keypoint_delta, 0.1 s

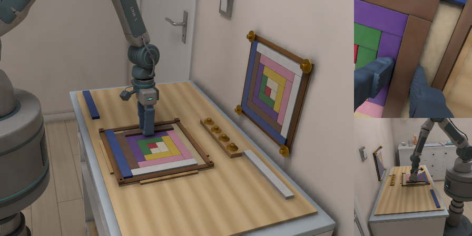R -67 612 1015, 5 99 -11, -37 12 92, 29. Base. Camera 1446, 3 49 87, 100 -6 0

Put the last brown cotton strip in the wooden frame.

R500500500503499487495502510 B500500500
